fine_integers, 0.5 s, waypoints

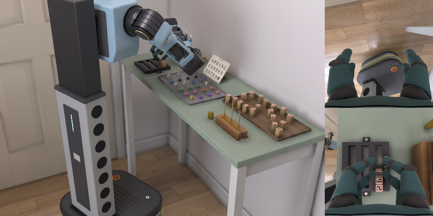R 444 74 875, 18 46 -87, 94 -35 0, 14, tips 19 -15 131, 19 15 131, -19 15 131, -19 -15 131. L 145 378 464, 0 0 -100, 87 -49 0, 112, tips 19 66 131, 19 -66 131, -19 -66 131, -19 66 131. Base. Camera -977 -1303 1626, 64 61 -47, 69 -73 -1
44446,7445,87550,-22899,-15824,-6090,1403,1858,-1520,13103,1857,1504,13076,-1857,1495,13088,-1857,-1507,13092,14477,37790,46407,-27114,-15847,-5,11170,1854,6610,13105,1857,-6608,13105,-1857,-6608,13105,-1857,6612,13103,0,0,0

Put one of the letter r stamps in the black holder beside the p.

44396,7502,87590,-22901,-15820,-6086,2387,1858,-2020,13103,1857,2004,13076,-1857,1966,13069,-1857,-1959,13071,14481,37794,46406,-27113,-15847,-3,11170,1854,6610,13104,1857,-6608,13104,-1857,-6608,13104,-1857,6613,13102,-2,-7,-1
